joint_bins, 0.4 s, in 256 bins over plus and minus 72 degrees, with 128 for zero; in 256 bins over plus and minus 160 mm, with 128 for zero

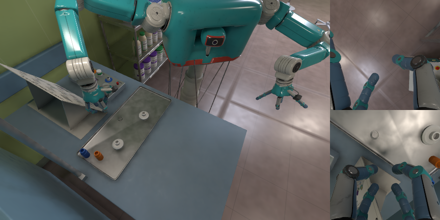R joints 46 115 -73 112 104 -60 57, 288 -570 1012, 0 0 -100, 65 -76 0, 36, tips 0 -25 123, 25 0 123, 0 25 123, -25 0 123. L joints 58 56 -62 124 -124 103 25, 418 273 993, 27 28 -92, 66 -75 -3, 36, tips 0 25 124, 96 0 108, 0 -24 123, -96 0 108. Torso joints 534. Base. Camera 761 -398 1578, -57 15 -81, 22 98 3

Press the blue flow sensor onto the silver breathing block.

134 101 135 88 127 112 114 73 128 128 128 128 128 128 128 128 128 128 128 128 128 128 128 128 128 128 128 73 128 128 128 128 128 128 128 128 128 128 128 128 128 128 128 128
